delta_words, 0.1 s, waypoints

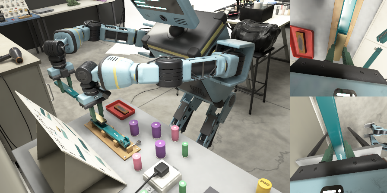R -434 536 1005, 0 100 0, 75 0 67, 33. L -249 574 803, 1 100 -1, -74 0 -67, 24. Base. Camera 644, -4 52 85, 100 8 0

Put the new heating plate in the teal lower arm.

R up 1 tipaway 0 close 32 L down 15 close 24 B500500500
